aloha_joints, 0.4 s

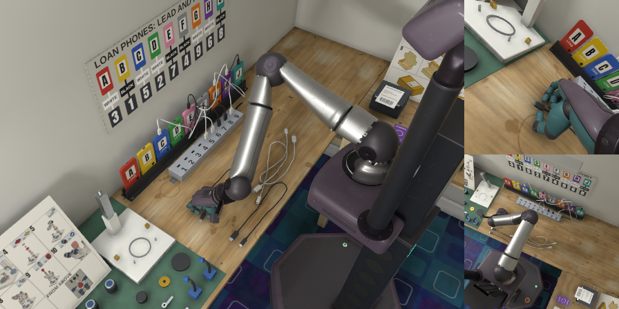R joints -6 77 54 111 47 -62 -63, 397 342 -4, 0 -1 -100, 94 34 0, 12, tips 18 28 106, 18 65 107, 6 44 75, -10 40 66, -21 39 60. Torso joints 685. Base. Camera -175 811 1168, 45 -47 -76, -72 -69 0
[-0.108, 1.341, 0.937, 1.937, 0.828, -1.086, -1.099, 0.12, 0.018, 0.028, 0.106, 0.018, 0.065, 0.107, 0.006, 0.044, 0.075, -0.010, 0.040, 0.066, -0.021, 0.039, 0.060, 0.685, 0.000, 0.000, 0.000]

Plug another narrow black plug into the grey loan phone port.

[-0.108, 1.344, 0.936, 1.936, 0.827, -1.087, -1.099, 0.05, 0.018, 0.033, 0.106, 0.018, 0.061, 0.108, 0.007, 0.043, 0.075, -0.010, 0.040, 0.066, -0.022, 0.039, 0.059, 0.685, 0.000, 0.000, 0.000]
